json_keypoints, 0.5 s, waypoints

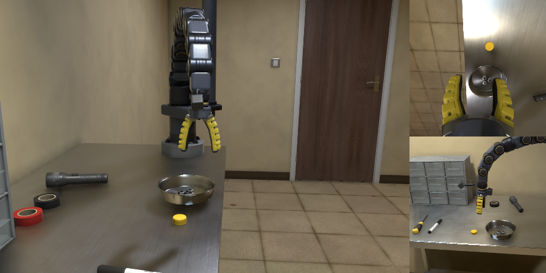R 309 466 166, 6 6 -100, 65 -76 -1, 53. Camera 835 1091 365, -64 -74 -21, -76 65 1
{"arm": {"points": [302.4, 458.7, 285.4, 285.4, 493.8, 166.2, 332.9, 438.8, 165.4]}}

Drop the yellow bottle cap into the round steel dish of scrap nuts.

{"arm": {"points": [362.1, 457.9, 172.0, 342.0, 489.9, 52.6, 397.9, 445.9, 52.6]}}
